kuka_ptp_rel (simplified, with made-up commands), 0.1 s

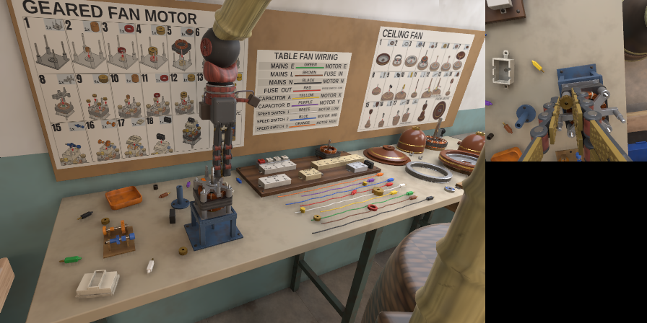R joints -46 18 32 88 0 42 -63, 435 419 171, 0 0 -100, -95 -33 0, 17. Torso joints 273. Camera -174 368 459, 91 -1 -41, 1 -100 4

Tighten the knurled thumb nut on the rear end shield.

PTP_REL {A1 0.03, A2 0.01, A3 0.01, A4 -0.02, A5 0.06, A6 0.02, A7 11.83}
GRIP(8.0)
